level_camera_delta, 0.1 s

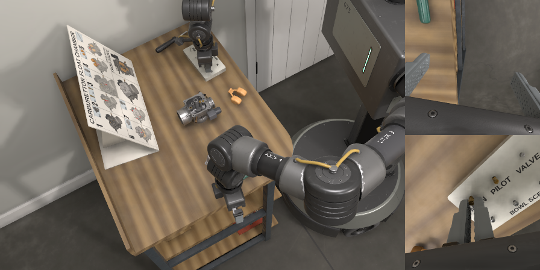R -122 1169 945, 1 100 0, -1 0 100, 7. L -48 1080 404, 0 100 0, 26 0 -96, 110. Base. Camera 1989, -10 86 49, 99 12 0

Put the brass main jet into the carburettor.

R500490500500500500494 L500500500
